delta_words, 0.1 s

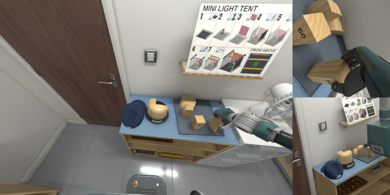R 479 573 306, 44 89 7, -25 4 97, 49, tips 15 14 125, 21 78 125, 4 77 126, -13 77 122, -28 73 109. Base. Camera 708, 0 75 66, 100 0 0

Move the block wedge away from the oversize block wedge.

R down 7 tipaway 1 close 15t500543486i499476494m500484496r500493499l500500500 B500500500
